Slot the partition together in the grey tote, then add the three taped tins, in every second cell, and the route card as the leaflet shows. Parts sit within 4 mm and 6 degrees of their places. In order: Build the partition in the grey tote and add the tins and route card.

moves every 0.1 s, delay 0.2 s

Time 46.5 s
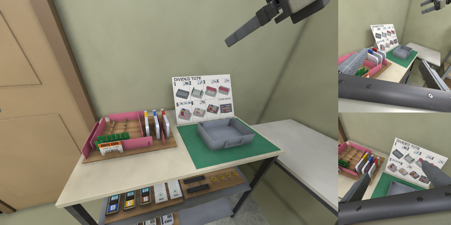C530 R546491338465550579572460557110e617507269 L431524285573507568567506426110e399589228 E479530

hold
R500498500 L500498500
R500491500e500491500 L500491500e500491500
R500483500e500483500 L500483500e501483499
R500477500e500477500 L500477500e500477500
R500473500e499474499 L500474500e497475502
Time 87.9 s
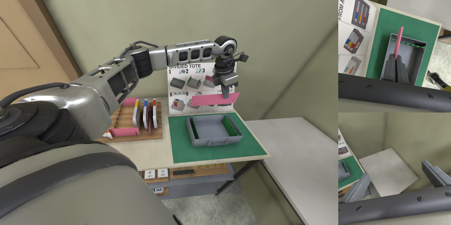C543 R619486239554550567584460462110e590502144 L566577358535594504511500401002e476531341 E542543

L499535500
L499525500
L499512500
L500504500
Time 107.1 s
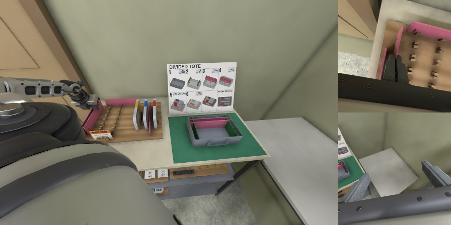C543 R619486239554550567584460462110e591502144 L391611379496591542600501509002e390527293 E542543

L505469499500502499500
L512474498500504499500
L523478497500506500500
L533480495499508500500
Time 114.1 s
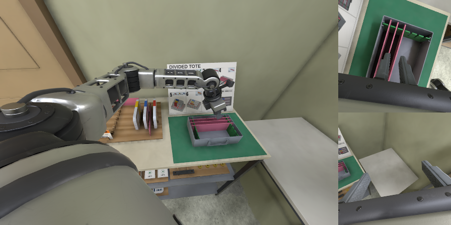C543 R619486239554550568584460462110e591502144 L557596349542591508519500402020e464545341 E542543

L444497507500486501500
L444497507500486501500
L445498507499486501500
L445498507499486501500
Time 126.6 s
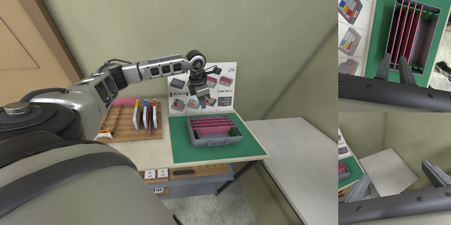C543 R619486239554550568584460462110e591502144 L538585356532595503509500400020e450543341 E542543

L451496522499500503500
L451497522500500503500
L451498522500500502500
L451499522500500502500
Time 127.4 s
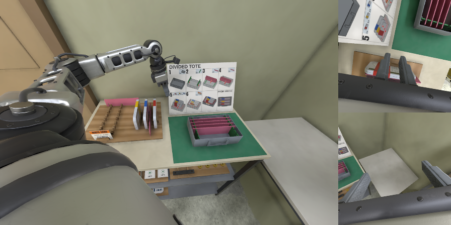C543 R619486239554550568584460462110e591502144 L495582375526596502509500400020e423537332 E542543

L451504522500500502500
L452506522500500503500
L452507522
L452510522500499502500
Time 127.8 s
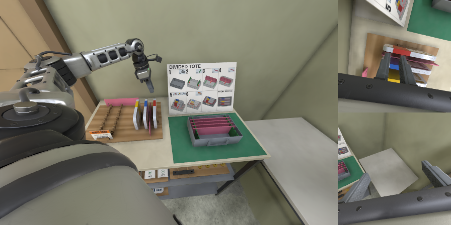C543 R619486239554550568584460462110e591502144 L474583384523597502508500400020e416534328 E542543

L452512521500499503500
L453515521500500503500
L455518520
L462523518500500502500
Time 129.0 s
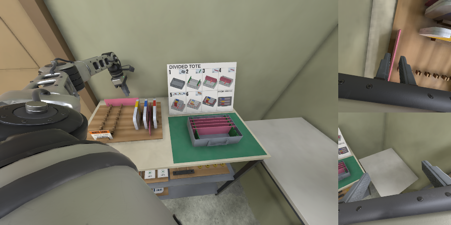C543 R619486239554550568584460462110e591502144 L434602402517598501509500400020e420539330 E542543

L500508500e501498501
L500515500
L500518500
L500520499
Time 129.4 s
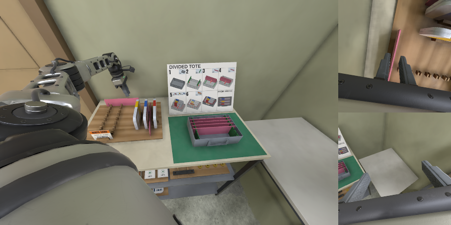C543 R619486239554550568584460462110e591502144 L434603402517599501509500400020e420539330 E542543

L499518500
L500515500
L500508500
hold
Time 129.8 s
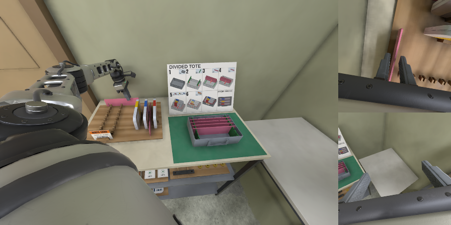C543 R619486239554550568584460462110e591502144 L434611402517599501509500400020e422541331 E542543

hold
L500500500501500500480
hold
L500500500500500500500
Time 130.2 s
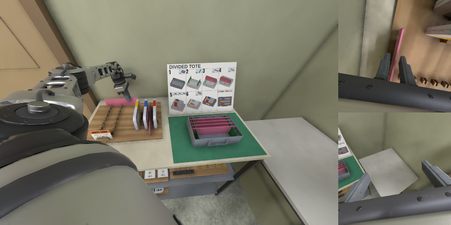C543 R619486239554550568584460462110e591502144 L434613402517599501509500400020e423542331 E542543

hold
hold
hold
L500491500
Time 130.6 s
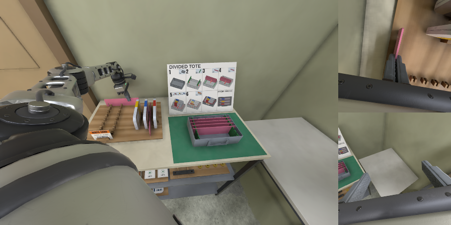C543 R619486239554550568584460462110e591502144 L434613402517599502509500400002e422542331 E542543

L500481500
L499471500
L500464500
L501461499
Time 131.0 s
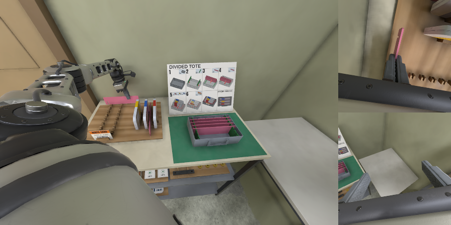C543 R619486239554550568584460462110e591502144 L434608402517599502509500400002e421540331 E542543

L503461498
L509467496
L517473492
L527477487
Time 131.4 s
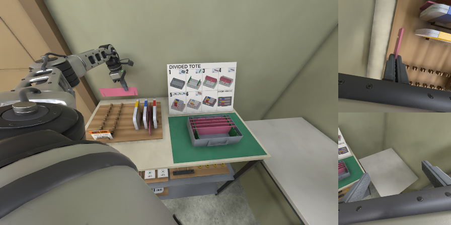C543 R619486239554550567584460462110e591502144 L435591402517598502509500400002e418535329 E542543

L536479483
L543482479
L546485477
L548488477
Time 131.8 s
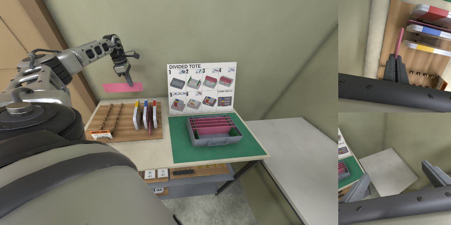C543 R619486239554550567584460462110e591502144 L448581396517599502509501400002e415533327 E542543

L549490477
L549493477
L548494477
L549495476
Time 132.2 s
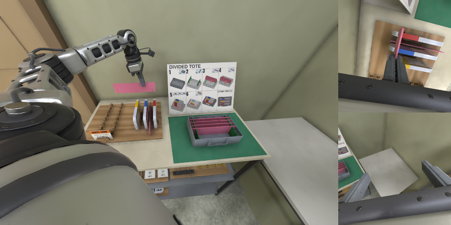C543 R619486239554550567584460462110e591502144 L468576386517599502509501400002e415533327 E542543

L549497476
L549499476e522502513
L549499477e524500513
L549500477e527502513
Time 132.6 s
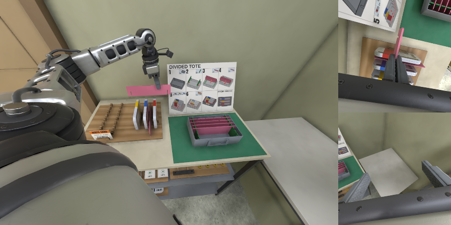C543 R619486239554550567584460462110e591502144 L489575375517599502509500400002e422535332 E542543

L549501476e532507513
L549502476e534506512
L549504476
L548505477
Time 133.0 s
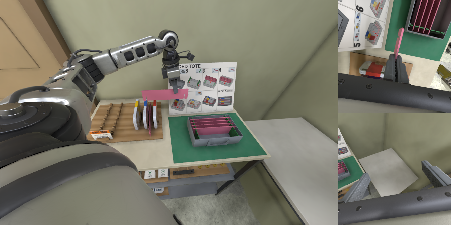C543 R619486239554550567584460462110e591502144 L511575365517599502509500400002e434536338 E542543

L548505477
L548507477
L548509477
L548511477
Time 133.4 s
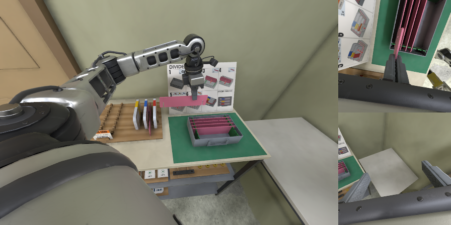C543 R619486239554550567584460462110e591502144 L532577355517599502509500400002e451538342 E542543

L548512477
L547516477
L544519478
L538524481
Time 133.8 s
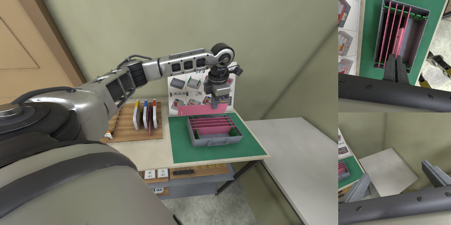C543 R619486239554550567584460462110e591502144 L552582345517599501509500400002e470540341 E542543

L531526485
L520524491
L510519495
L503511498
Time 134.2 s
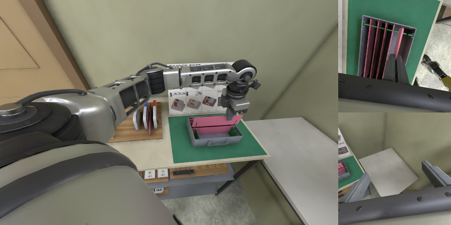C543 R619486239554550567584460462110e591502144 L568592337517599501509500400002e486544337 E542543

hold
hold
hold
L500507501
L500514501
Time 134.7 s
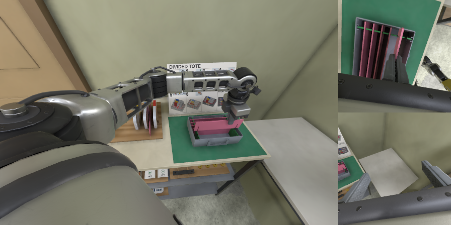C543 R619486239554550567584460462110e591502144 L569596337517599502509500400002e488547335 E542543

L500517500
L500516500
L500515500
L500513500
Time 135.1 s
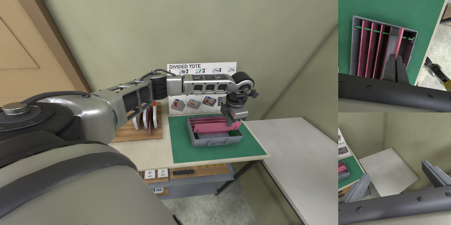C543 R619486239554550568584460462110e591502144 L569601337517599502509500400002e488549335 E542543

L500510500
L500510500
L500512500
L500515500
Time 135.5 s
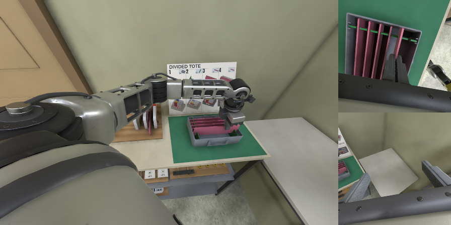C543 R619486239554550568584460462110e591502144 L569607337517599502509500400002e488551334 E542543

L500514500
L500510500
L500505499
hold
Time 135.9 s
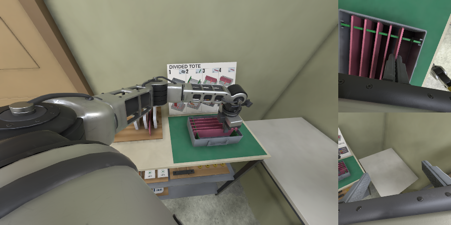C543 R619486239554550568584460462110e591502144 L569612337517599502509500400002e488554333 E542543

hold
hold
L500501501499500500511
hold
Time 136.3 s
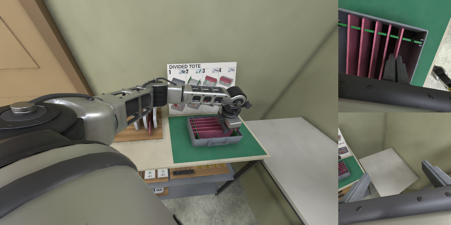C543 R619486239554550568584460462110e591502144 L569613337517599502509500400002e488554333 E542543

hold
hold
hold
hold
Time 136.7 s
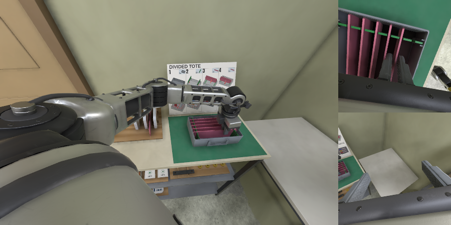C543 R619486239554550568584460462110e591502144 L569614337517599501509499400013e488554333 E542543

L500489500
L500479500
L499475500500501500500
L496478500500502500500
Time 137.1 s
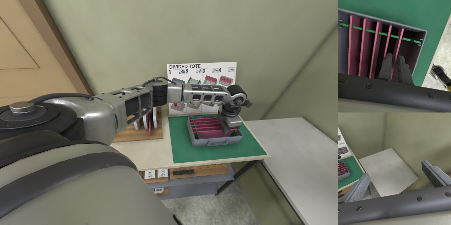C543 R619486239554550568584460462110e591502144 L569611337517599501509499400013e488554333 E542543

L489483500500506500500
L479490501500510500507
L470494501500514500500
L464496501500517500500
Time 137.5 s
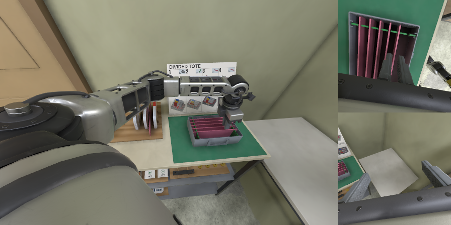C543 R619486239554550568584460462110e591502144 L566602337517599500502500400013e485550336 E542543

L462496501500519500500
L461497501500519501500
L461498501500519501500
L461498501499519500500
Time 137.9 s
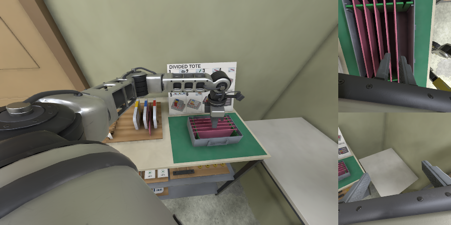C543 R619486239554550568584460462110e591502144 L551600337517598496477500403020e471549339 E542543

L461498501499518500500
L461498501500518501500
L461499501500519501500
L461499501500519500500
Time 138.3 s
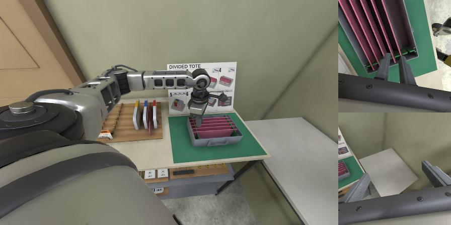C543 R619486239554550568584460462110e591502144 L534599338515598491451500413020e455547340 E542543

L461499501499519500500
L461499501499519500500
L460500502500519500500
L460500502500519501500
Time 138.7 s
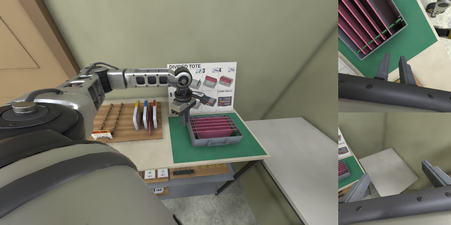C543 R619486239554550568584460462110e591502144 L517599338512598487428500430020e440544338 E542543

L461500501500518501500
L461501501500518500500
L460501502500519500500
L460501502500519501500
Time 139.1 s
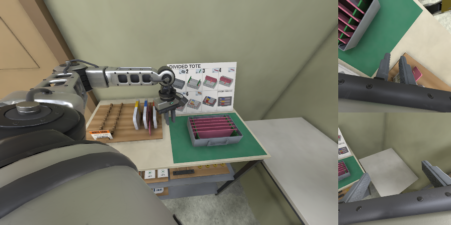C543 R619486239554550568584460462110e591502144 L499599339508599485412500453020e426540333 E542543

L461503501500519501500
L463504501499518500500
L471505501499514500500
L480506501500509500500
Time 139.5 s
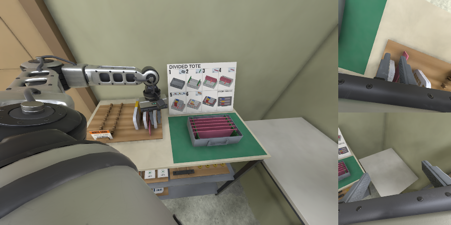C543 R619486239554550568584460462110e591502144 L482600339504599483402500479020e414535326 E542543

L490504501500505500500
hold
hold
hold
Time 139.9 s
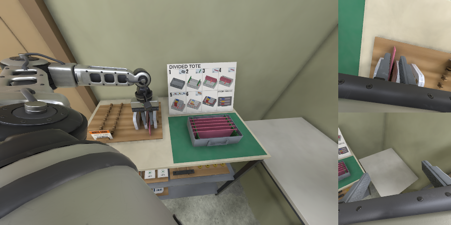C543 R619486239554550568584460462110e591502144 L475601340502598482400500491020e409532322 E542543

L500508500
L500516500500499501500
L500520500
L500520500
L500518500
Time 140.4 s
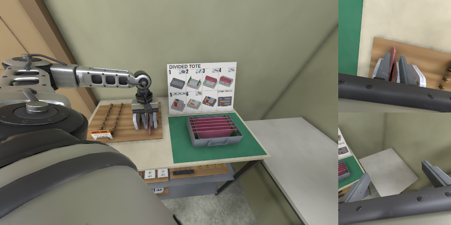C543 R619486239554550568584460462110e591502144 L475605340501598482400500491020e410533323 E542543

L501514500
L500508500
hold
hold
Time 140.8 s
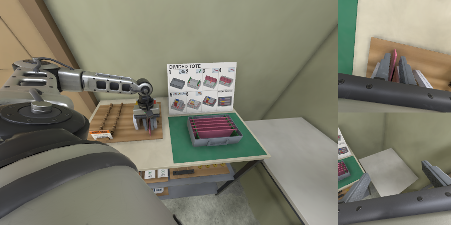C543 R619486239554550568584460462110e591502144 L475612340501598482400499490020e411535324 E542543

L500500500501500500480
hold
hold
hold
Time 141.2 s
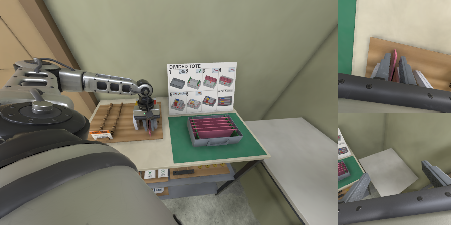C543 R619486239554550568584460462110e591502144 L475613340501599483400499490012e411535324 E542543

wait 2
L501500494
L501500488
L501500485
L502500485
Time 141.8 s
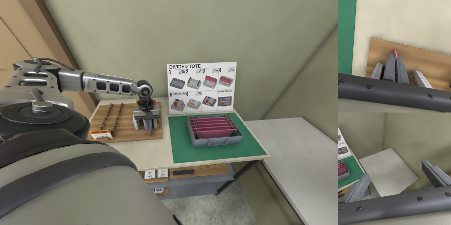C543 R619486239554550567584460462110e591502144 L475613339501599483400499490002e411535324 E542543

L502500485
L502500484
L501500485
L501500488
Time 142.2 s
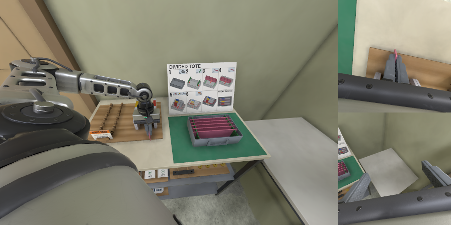C543 R619486239554550568584460462110e591502144 L476613332501599483400499490002e410535323 E542543

hold
L500500498499500500518
hold
hold
